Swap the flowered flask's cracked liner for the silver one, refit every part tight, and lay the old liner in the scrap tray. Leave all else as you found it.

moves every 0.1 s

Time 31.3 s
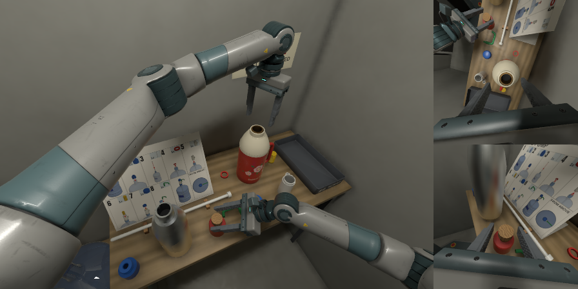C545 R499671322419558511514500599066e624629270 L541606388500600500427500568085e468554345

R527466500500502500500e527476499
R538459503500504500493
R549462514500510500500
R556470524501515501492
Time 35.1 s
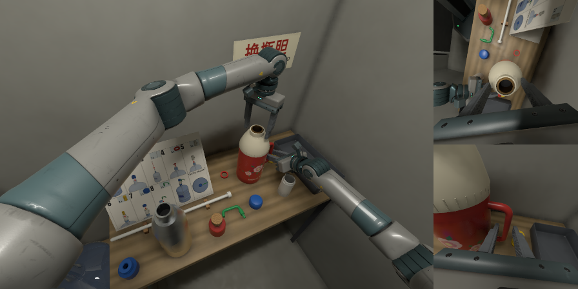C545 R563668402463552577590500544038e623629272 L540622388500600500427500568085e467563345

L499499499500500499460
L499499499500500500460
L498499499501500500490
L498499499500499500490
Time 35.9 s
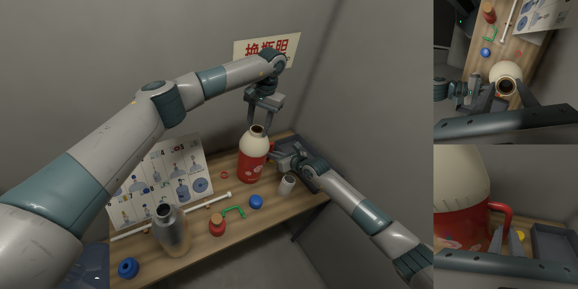C545 R563668402462552576590500544015e623629272 L540622388500600500419500559057e467563345

L498498499501445500500
L498498499501436500500
L498498500500430500500
L498498500500427500500e506506498
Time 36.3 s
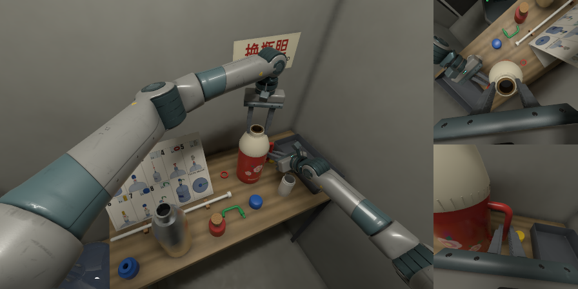C545 R563668402463552577590500544015e623629272 L540622388500600500400500502056e467564345

L498498500500427500500
L498499499501427500500
L498499499501427500500
L498499499501427500500
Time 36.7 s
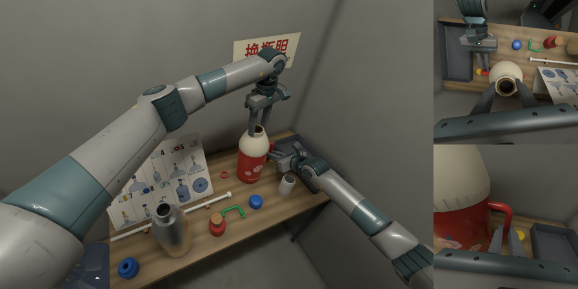C545 R563668402463552577590500543015e623629272 L540622388500600500426500432056e467566345

L497499500500427500500e506508498
L497499499500428500500
L497499499500428500500
L497499499500427501500
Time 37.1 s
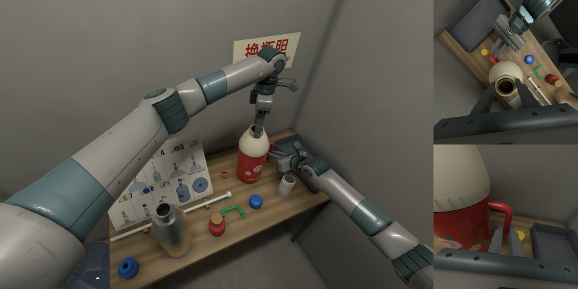C545 R563667402463552577590500544015e623629272 L540621388501600500494500400056e468568345

L497499499500427501500e508509496
L497499498500427501500
L497499498500427500500e503502499
L497499498500427500500
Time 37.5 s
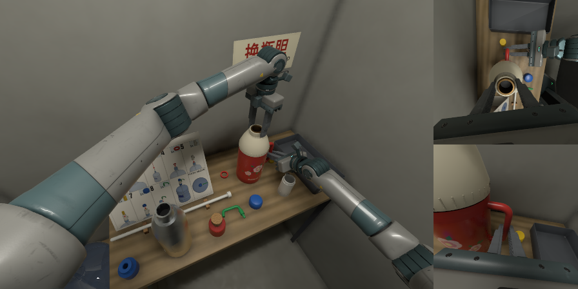C545 R563667402463552577590500544015e623629272 L540621389500600500565500424056e469570344

L497499498500428500500
L498499498500428500500e503499499
L498499498500428500500
L498499498499427500500
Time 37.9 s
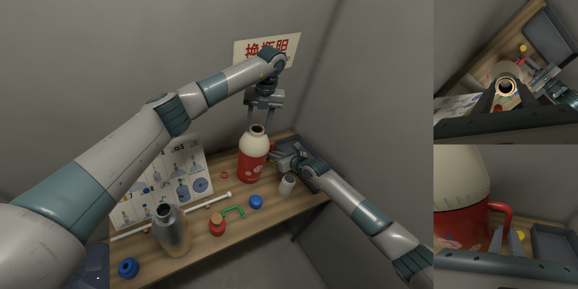C545 R563667402463552577590500544015e623629272 L540621389500600500599500490056e469570344

L498499497500427500500
L498499497500427500500e502496500
L498499497500427500500
L499499498500429500500
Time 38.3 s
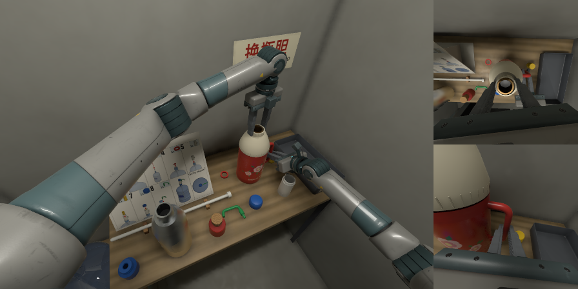C545 R563668402463552577590500544015e623629272 L540621389500600500578500562056e469570344

L499499498500438500500
L499499498500449500500
L499499498500466500500
L499499498500481500520
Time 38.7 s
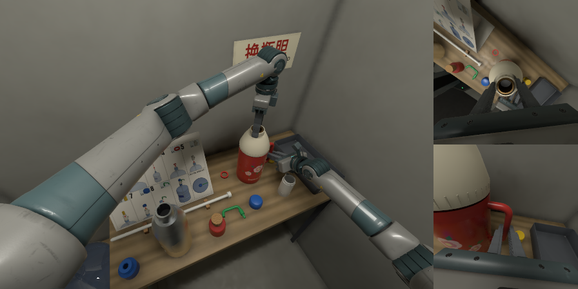C545 R563668402463552577590500544015e623629272 L540621389500600500531500595056e469571344

hold
hold
hold
L498499498500503500500
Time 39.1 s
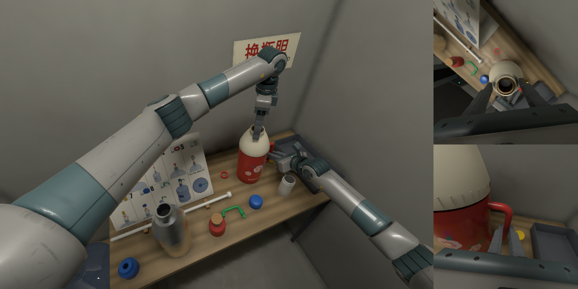C545 R563668402463552577590500544015e623629272 L540621388500600500524500597076e470571343

L499499498500516500500
L499499499500532500500
L499498499500549499500
L498498499500561499500
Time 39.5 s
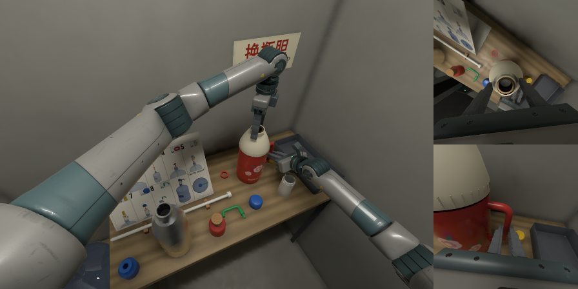C545 R563668402463552577590500544015e623629272 L540621388500600500548500588076e469570344

L498499499500569500500
L498499499500572500500
L499499499500573500500
L499499498500574500500
